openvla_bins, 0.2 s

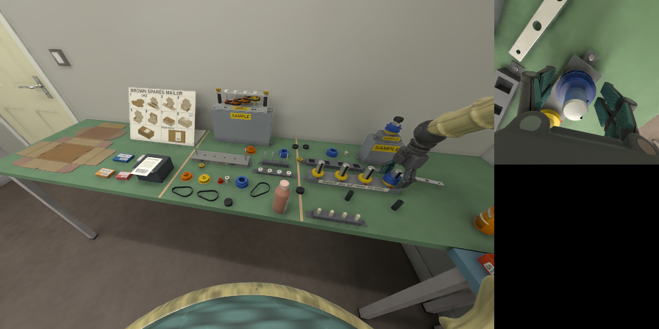R 652 60 734, 0 76 65, 14 64 -75, 80. Base. Camera 1455, 0 -76 -65

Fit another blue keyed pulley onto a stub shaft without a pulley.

128 123 125 128 128 128 182 128 128 128
